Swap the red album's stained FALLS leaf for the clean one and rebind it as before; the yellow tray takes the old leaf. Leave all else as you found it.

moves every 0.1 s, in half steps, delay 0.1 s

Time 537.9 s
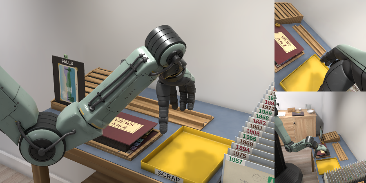C524 R525627483501600500532500595115t519487648i527625649m505626650r484626645e451620443

Ri503500500m502500500r501433476
Rm503500500r502431446
Rr503458440
Rr502489461
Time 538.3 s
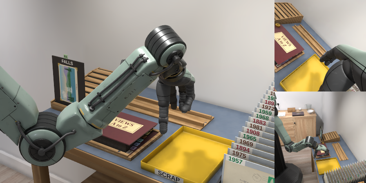C524 R525627483501600500532500595115t519487647i530625649m508626650r485552606e451620443

Rr501501487
Rr500500496
R495502504t500502501i500495501m500498500
R485502520500506500500t500506501i500492501m500494500
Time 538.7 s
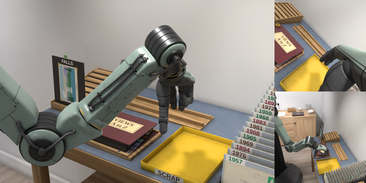C524 R525627483501600500532500595115t519487647i530625649m508626650r487549581e451621443

R468504541500510500500t500509501i500490500m500491500r500500499
R450506564500514500500t500511501i500490500m500490500
R438510578500520500500t500509501i500490500m500489500
R434510584500522500500t500506500i500490500m500489500
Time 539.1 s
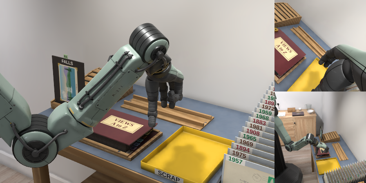C524 R515629496500600500543500590093t520499650i530610650m508613650r486548580e442625448

R432510585500520500500t500503498i500489500m500489500
R434510584500520500500t500502498i500489500m500490500
R434510584500520500500t500506500i500489500m500490500
R433514582503522501500t500509500i500490500m500489500
